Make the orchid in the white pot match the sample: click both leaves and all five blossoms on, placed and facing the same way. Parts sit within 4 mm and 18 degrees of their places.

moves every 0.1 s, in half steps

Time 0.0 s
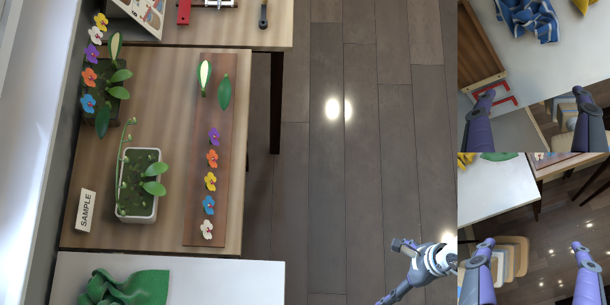C564 R563847343460591509542509591126t500426646i500574647e641802346 L445847212500600500540500592126t500575646i500426647e494783184

R502498498 L502498496
R502492498 L502494496
R502480496e502480496 L502482498e502484502
R502464496e504460494 L502466498e502468502
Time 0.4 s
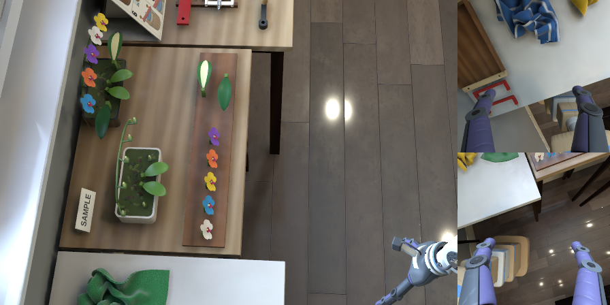C564 R563844343460591509542509591126t500426646i500574647e641800345 L445844212500600500540500592126t500575646i500426647e494782185

R502452496e504448492 L502450496e502458506
R500442496e503440488 L502442496e501462516
R500442498e503442490 L502444498e501460512
R500446498e502446494 L502448498500500500500e502458506
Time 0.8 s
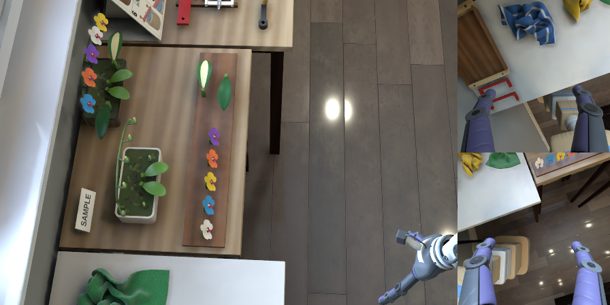C564 R563833343460591509542509591126t500426646i500574647e643788343 L446833212500600500540500592126t500575646i500426647e495773186

R502450498e500450498 L502452496e502458502
R502450496e500448496 L502452496500500500500e500456502
R500450496e500448496 L500454496e500458502
R500450498e500448496 L500452496e500458504
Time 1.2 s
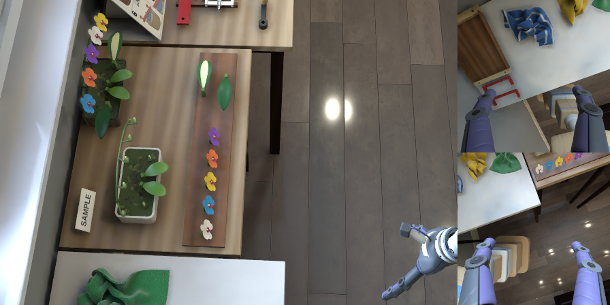C564 R563823342460591509542509591126t500426646i500574647e643777342 L446823212499600500540500592126t500575646i500426647e495763186

R500460498e500456502 L502460496e498458500
R502474496e500468504 L502474496e496468496
R502490496
hold
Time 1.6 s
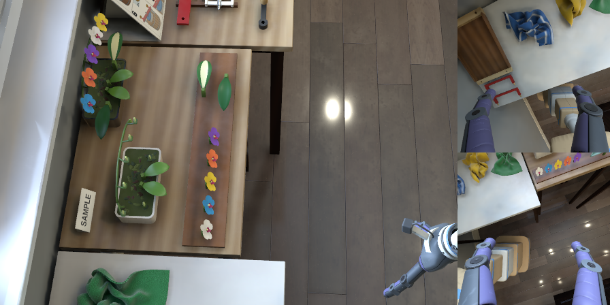C564 R563819342461591509542509591126t500426646i500574647e643771343 L446819212500600500540500592126t500575646i500426647e495756185

hold
hold
hold
B500499501
B501494503
